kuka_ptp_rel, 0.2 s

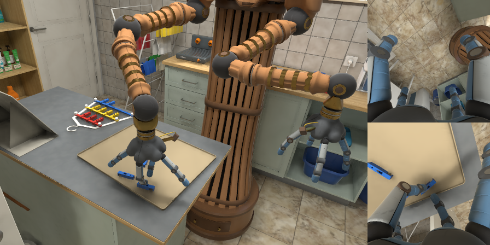R joints 26 86 -112 69 95 -68 40, 810 -175 61, -1 0 -100, 100 4 -1, 20, tips 0 -20 179, 146 0 157, 0 20 179, -146 0 157. L joints -42 71 92 117 -72 -97 16, 580 377 150, 0 0 -100, 0 -100 0, 195, tips 0 110 179, 110 0 179, 0 -110 179, -110 0 179. Torso joints 460. Base. Camera 1440 141 704, -83 -25 -50, -32 94 6

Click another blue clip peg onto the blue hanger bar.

R: PTP_REL {A1 -0.53, A2 0.67, A3 -1.16, A4 -0.36, A5 1.27, A6 0.80, A7 -0.22}
R: GRIP(19.8)
L: PTP_REL {A1 0.09, A2 0.24, A3 -0.41, A4 0.11, A5 -0.41, A6 -0.28, A7 -0.11}
SET_torso({t1 -4.4})
